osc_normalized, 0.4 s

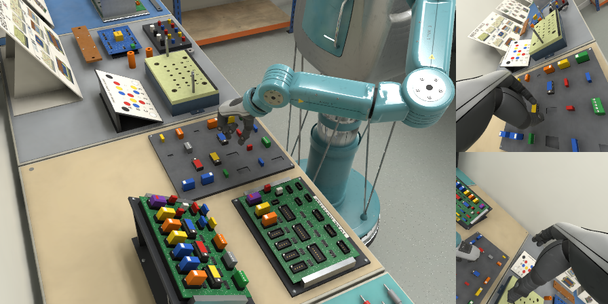R 467 69 393, 0 0 -100, 100 0 0, 96, tips 15 -12 123, 21 106 124, 4 106 125. L 488 188 67, 0 0 -100, -54 84 0, 10, tips 15 -29 124, 15 -65 125, 7 -43 74. Base. Camera 868 944 780, -32 -67 -67, -91 42 1

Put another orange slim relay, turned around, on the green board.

[0.000, 0.000, 0.000, 0.000, 0.000, 0.000, -1.00, 0.000, 0.000, 0.000, 0.000, 0.000, 0.000, 0.000, 0.000, 0.000, -0.001, -0.548, -0.006, 0.009, -0.002, -0.566, 0.80, 0.000, 0.000, 0.000, 0.000, 0.000, 0.000, 0.000, 0.000, 0.000, 0.000, 0.000, 0.000]
